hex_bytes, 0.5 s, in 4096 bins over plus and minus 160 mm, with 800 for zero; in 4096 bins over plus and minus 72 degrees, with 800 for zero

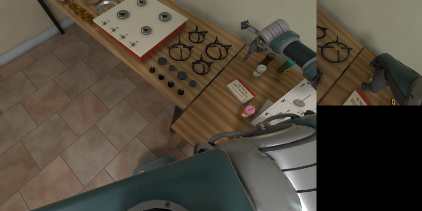R 452 564 534, -2 100 2, 62 0 79, 37, tips 15 11 124, 15 82 125, 6 44 74, -10 41 66, -21 39 59. Base. Head -17 66. Camera 732, 0 91 41, 100 0 0

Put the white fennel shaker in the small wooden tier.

3A89FB9AA7DC90D9809F6800800800800800800800800800800800800800800800800800800800800
